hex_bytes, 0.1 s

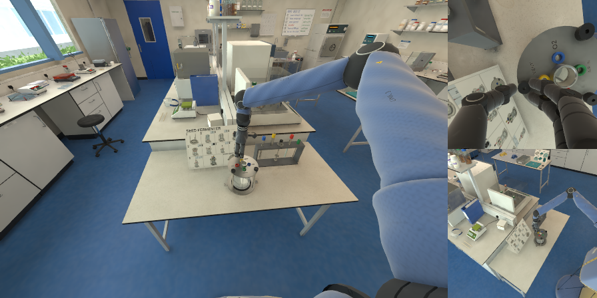R 105 635 711, 1 100 0, -26 0 -97, 21, tips 0 -22 177, 15 22 178, -15 22 178. Base. Camera 1639, 0 65 76, 100 0 0

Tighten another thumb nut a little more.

7F38028037FD7FF857E9F80082680080080E8028007D6801800800800
